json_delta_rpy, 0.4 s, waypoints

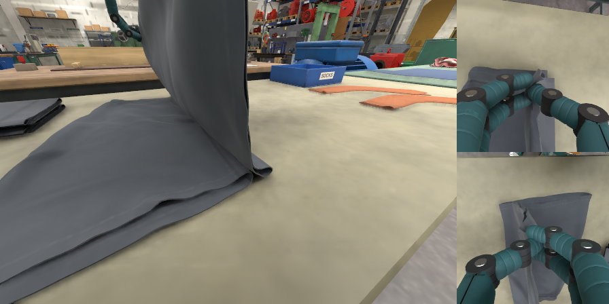R 312 8 264, -8 13 -99, -51 85 15, 0, tips 0 3 141, 12 1 144, -12 1 144. L 672 236 171, 44 8 -89, 48 -86 15, 0, tips 0 4 141, 12 -8 144, -12 -8 144. Base. Head 2 32. Camera 186 3 133, 85 3 -53, 3 -100 0

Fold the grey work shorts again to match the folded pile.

{"right": {"position": {"x": 18.9, "y": -25.2, "z": -0.1}, "rotation": {"roll": -0.1, "pitch": 0.0, "yaw": 0.0}, "thumb": {"thumb_x": 0.0, "thumb_y": 18.4, "thumb_z": -13.0}, "index": {"index_x": 0.0, "index_y": -17.3, "index_z": -9.7}, "middle": {"middle_x": 0.0, "middle_y": -16.8, "middle_z": -10.1}}, "left": {"position": {"x": 18.7, "y": -25.4, "z": -0.5}, "rotation": {"roll": 0.0, "pitch": -0.2, "yaw": 0.0}, "thumb": {"thumb_x": 0.0, "thumb_y": -19.0, "thumb_z": -12.1}, "index": {"index_x": 0.0, "index_y": 16.8, "index_z": -8.4}, "middle": {"middle_x": 0.0, "middle_y": 18.1, "middle_z": -9.3}}, "base": {"forward": -18.2, "left": 24.4, "turn_left": 0.0}}
